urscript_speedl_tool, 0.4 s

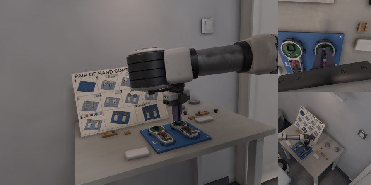R 136 314 768, 0 100 0, 83 0 55, 9. Base. Camera 361, -2 23 97, 100 9 0

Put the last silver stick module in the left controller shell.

speedl(in_tool([0.006, 0.009, -0.077, 0.00, 0.00, 0.05]), a=5)
rq_move(233)
set_base([0.000, 0.000, 0.000])
